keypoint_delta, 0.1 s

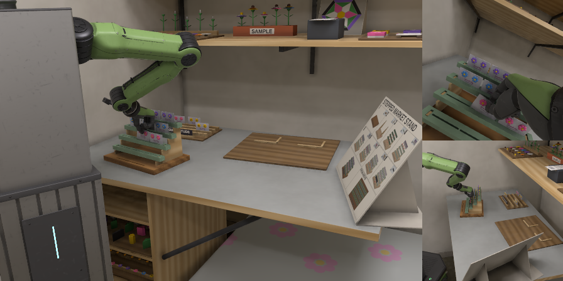R -277 437 1539, -4 96 29, 59 -21 78, 0, tips 22 45 122, 21 57 125, 6 34 78, -10 33 67. Base. Camera 559, -1 30 95, 100 3 0

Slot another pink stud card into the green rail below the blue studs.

R501501501500501500500501500t498504498i500500500r500500500 B500500500
